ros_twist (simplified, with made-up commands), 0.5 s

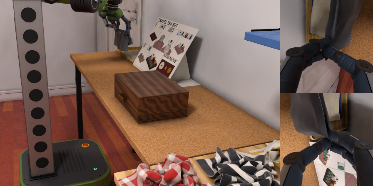R 393 107 959, 56 7 -83, 83 -2 56, 0, tips 0 -1 143, 12 9 147, -12 13 144. L 391 279 961, 56 -6 -83, -83 -2 -56, 0, tips 0 3 140, 12 -2 147, -12 -10 142. Base. Camera -164 -1586 1263, 34 87 -35, 94 -35 3

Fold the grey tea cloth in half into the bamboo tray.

right_twist: {linear: {x: 0.131, y: 0.023, z: 0.001}, angular: {x: -0.01, y: -0.01, z: 0.00}}
right_gripper: {position: 0.000}
right_thumb: {thumb_x: 0.000, thumb_y: 0.000, thumb_z: 0.000}
right_index: {index_x: 0.000, index_y: 0.000, index_z: 0.000}
right_middle: {middle_x: 0.000, middle_y: 0.000, middle_z: 0.000}
left_twist: {linear: {x: 0.131, y: 0.023, z: 0.002}, angular: {x: 0.00, y: -0.01, z: 0.00}}
left_gripper: {position: 0.000}
left_thumb: {thumb_x: 0.000, thumb_y: 0.000, thumb_z: 0.000}
left_index: {index_x: 0.000, index_y: 0.000, index_z: 0.000}
left_middle: {middle_x: 0.000, middle_y: 0.000, middle_z: 0.000}
cmd_vel: {linear: {x: 0.000, y: 0.000}, angular: {z: 0.000}}
